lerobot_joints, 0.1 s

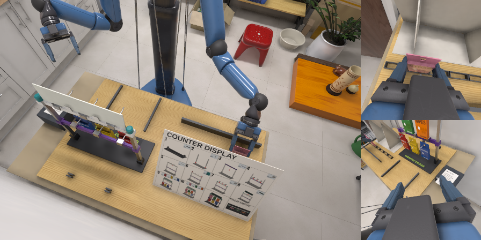R joints 48 -3 133 60 -108 -54, 417 -313 1111, 66 50 -56, 61 -79 0, 94. L joints 40 23 69 43 -61 -60, 636 503 946, 78 -13 -61, -16 -99 0, 65. Torso joints 762. Base. Camera 985 257 1763, -48 -4 -88, -18 98 5
{"right_j1.pos": 47.9, "right_j2.pos": -3.4, "right_j3.pos": 133.2, "right_j4.pos": 60.2, "right_j5.pos": -107.9, "right_j6.pos": -53.7, "right_grip.pos": 100, "left_j1.pos": 39.6, "left_j2.pos": 23.3, "left_j3.pos": 69.1, "left_j4.pos": 43.2, "left_j5.pos": -60.5, "left_j6.pos": -60.2, "left_grip.pos": 69, "t1.pos": 762.3, "forward.pos": 0.0, "left.pos": 0.0, "turn_left.pos": 0.0}

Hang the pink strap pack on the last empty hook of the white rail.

{"right_j1.pos": 47.9, "right_j2.pos": -3.4, "right_j3.pos": 133.3, "right_j4.pos": 60.2, "right_j5.pos": -108.0, "right_j6.pos": -53.7, "right_grip.pos": 100, "left_j1.pos": 41.1, "left_j2.pos": 20.8, "left_j3.pos": 75.8, "left_j4.pos": 42.4, "left_j5.pos": -64.7, "left_j6.pos": -58.2, "left_grip.pos": 67, "t1.pos": 762.4, "forward.pos": 0.0, "left.pos": -0.1, "turn_left.pos": 0.0}
